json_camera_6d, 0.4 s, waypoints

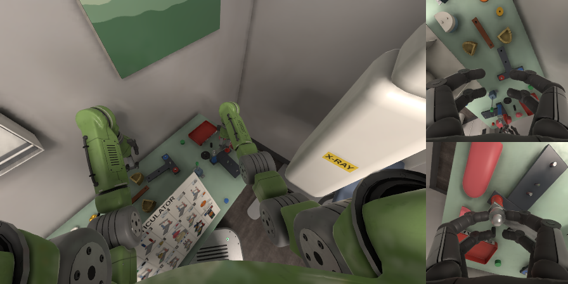R 72 1 912, 0 57 82, -22 80 -55, 21, tips 18 -18 132, 18 19 131, -18 16 130, -18 -16 130. L -339 78 663, 0 56 83, -27 -80 54, 37, tips 18 26 130, 18 -26 131, -18 -26 130, -18 26 130. Base. Head -7 56. Camera 1656, 0 -56 -83
{"right": {"position": [0.072, 0.001, 0.912], "rotation": [0.975, 0.184, -0.121, -0.221, 0.803, -0.554], "gripper": 0.021, "thumb": [0.018, -0.018, 0.132], "index": [0.018, 0.019, 0.131], "middle": [-0.018, 0.016, 0.130], "ring": [-0.018, -0.016, 0.130]}, "left": {"position": [-0.339, 0.078, 0.663], "rotation": [-0.962, 0.226, -0.152, -0.273, -0.799, 0.537], "gripper": 0.037, "thumb": [0.018, 0.026, 0.130], "index": [0.018, -0.026, 0.131], "middle": [-0.018, -0.026, 0.130], "ring": [-0.018, 0.026, 0.130]}, "base": [0.000, 0.000, 0.000], "head": [-0.120, 0.972]}

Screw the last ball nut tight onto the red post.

{"right": {"position": [0.075, -0.002, 0.914], "rotation": [0.888, 0.382, -0.256, -0.460, 0.731, -0.503], "gripper": 0.004, "thumb": [0.018, -0.010, 0.127], "index": [0.018, 0.007, 0.125], "middle": [-0.018, 0.006, 0.125], "ring": [-0.018, -0.006, 0.125]}, "left": {"position": [-0.339, 0.078, 0.663], "rotation": [-0.962, 0.227, -0.152, -0.273, -0.799, 0.537], "gripper": 0.036, "thumb": [0.018, 0.026, 0.129], "index": [0.018, -0.026, 0.130], "middle": [-0.018, -0.025, 0.130], "ring": [-0.018, 0.026, 0.130]}, "base": [0.000, 0.000, 0.000], "head": [-0.119, 0.972]}
